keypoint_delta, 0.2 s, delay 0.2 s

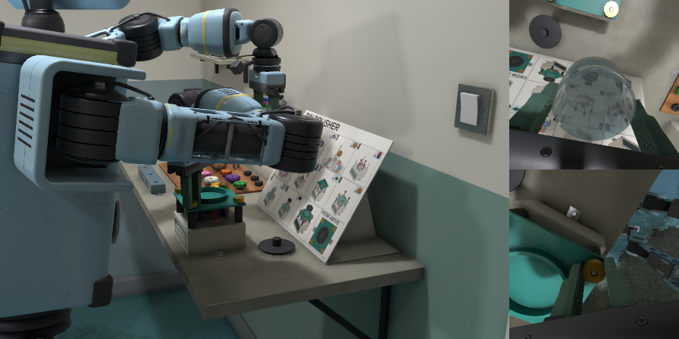R -136 400 1169, 0 100 0, -46 0 -89, 25. L 30 251 1346, 0 100 0, -37 0 93, 81. Base. Camera 529, 0 27 96, 100 -1 0

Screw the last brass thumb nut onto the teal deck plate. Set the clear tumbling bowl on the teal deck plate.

R499501500482500520518500480 L500500500502500496498500505 B500500500
